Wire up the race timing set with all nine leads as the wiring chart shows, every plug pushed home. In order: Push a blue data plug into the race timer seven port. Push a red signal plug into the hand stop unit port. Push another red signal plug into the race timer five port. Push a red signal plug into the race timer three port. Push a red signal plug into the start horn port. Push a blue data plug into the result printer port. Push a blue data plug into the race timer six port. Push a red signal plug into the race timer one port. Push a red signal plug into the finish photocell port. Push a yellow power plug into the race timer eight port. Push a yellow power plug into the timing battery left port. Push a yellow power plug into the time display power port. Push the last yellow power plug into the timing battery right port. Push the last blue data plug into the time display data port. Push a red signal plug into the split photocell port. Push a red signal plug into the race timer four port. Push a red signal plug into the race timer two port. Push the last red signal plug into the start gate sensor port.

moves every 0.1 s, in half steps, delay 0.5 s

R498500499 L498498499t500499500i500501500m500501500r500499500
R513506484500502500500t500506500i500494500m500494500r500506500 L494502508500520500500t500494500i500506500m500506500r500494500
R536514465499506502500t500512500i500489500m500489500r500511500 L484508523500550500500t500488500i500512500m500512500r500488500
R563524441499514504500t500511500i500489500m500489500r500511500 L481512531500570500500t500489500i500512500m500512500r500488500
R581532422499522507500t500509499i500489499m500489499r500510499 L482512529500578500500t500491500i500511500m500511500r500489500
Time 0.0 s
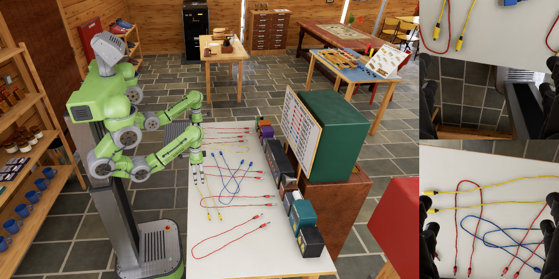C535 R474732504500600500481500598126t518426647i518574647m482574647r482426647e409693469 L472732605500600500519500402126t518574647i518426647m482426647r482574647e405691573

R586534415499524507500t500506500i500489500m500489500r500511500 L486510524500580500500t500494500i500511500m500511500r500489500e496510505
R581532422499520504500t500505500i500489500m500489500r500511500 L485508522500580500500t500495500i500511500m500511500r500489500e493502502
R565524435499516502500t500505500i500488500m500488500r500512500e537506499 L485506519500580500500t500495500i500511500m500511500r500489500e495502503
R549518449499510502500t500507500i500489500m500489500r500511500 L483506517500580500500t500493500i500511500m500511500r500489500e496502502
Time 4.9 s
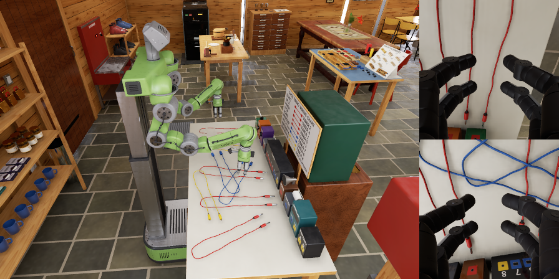C535 R539743522493600501514500599030t518477647i518522646m482522646r482477646e465696519 L510743680499600500492500600030t518523647i518477647m482477647r482523647e449701631

B509509497
hold
hold
hold
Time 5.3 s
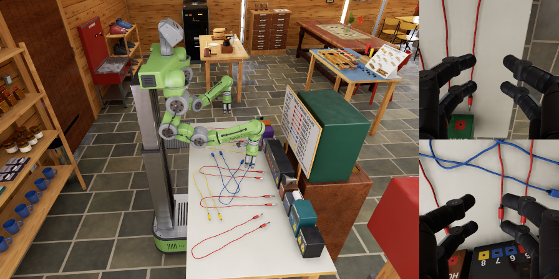C535 R550743533493600501517500598030t518477647i518522646m482522646r482477646e477696534 L527744692499600500495500600030t518523647i518477647m482477647r482523647e465701646

hold
hold
hold
hold
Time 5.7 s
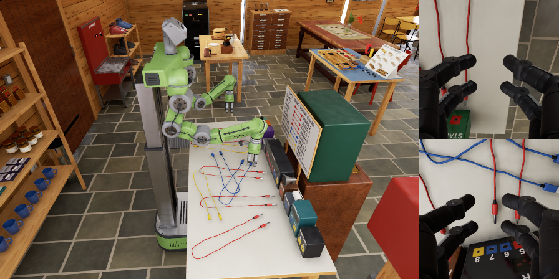C535 R553743536493600501518500598030t518477647i518522646m482522646r482477646e481696538 L530743695500600500496500600030t518523647i518477647m482477647r482523647e470701651

hold
hold
R497500497 L497498497
R498510499e503510500 L498508499e502510501
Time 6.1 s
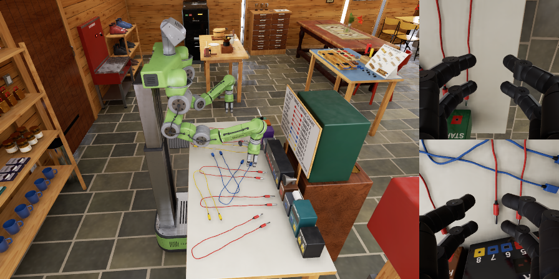C535 R552743535493600501518500598030t518477647i518522646m482522646r482477646e481696538 L530743695500600500496500600030t518523647i518477647m482477647r482523647e470701651

R500526500e503526500 L500526500e502526501
R500540500e502540501 L500540500e502540501
R498542499e500544500 L498544499e500544500
R498534499e500538500 L498536499e500538500
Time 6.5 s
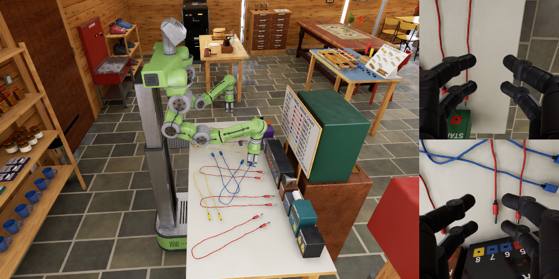C535 R552743535493600501518500598030t518477647i518522646m482522646r482477646e481696538 L530743695500600500496500600030t518523647i518477647m482477647r482523647e470701651

R498520499e500524500 L496520499e502524501
R497506500
hold
hold
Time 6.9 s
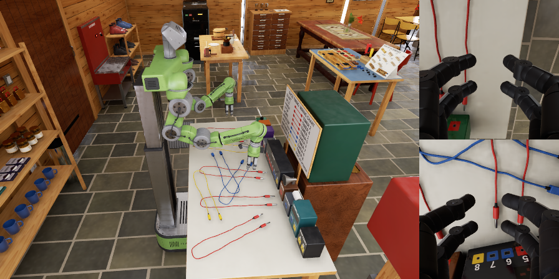C535 R553751535493600501518500598030t518477647i518522646m482522646r482477646e481703538 L531751695500600500496500600030t518523647i518477647m482477647r482523647e471708651

hold
R500502497
R509518489
R518534481
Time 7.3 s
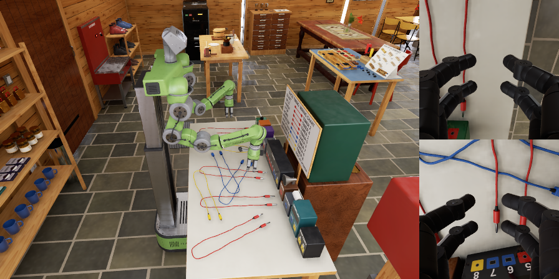C535 R553753535493600501518500598030t518477647i518522646m482522646r482477646e481706538 L530753695500600500496500600030t518523647i518477647m482477647r482523647e470711651

R526546474
R528550474
R524544476
R517532483
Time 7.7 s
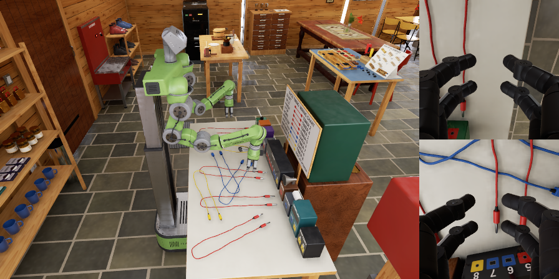C535 R553754535493600501518500598030t518477647i518522646m482522646r482477646e481706538 L530753695500600500496500600030t518523647i518477647m482477647r482523647e470711651

R508516491
hold
hold
hold
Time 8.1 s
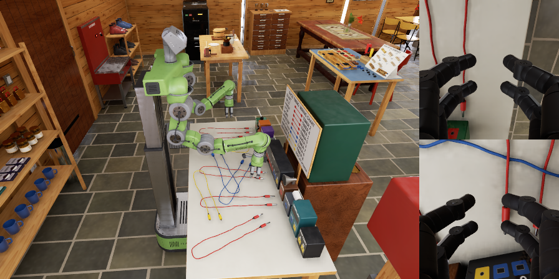C535 R558764530492600501518500598030t518477647i518522646m482522646r482477646e486710537 L530753695500600500496500600030t518523647i518477647m482477647r482523647e470711651

R502484501500486500500
R506470502500470500500
R507470503500452500500
R509480505500440500500
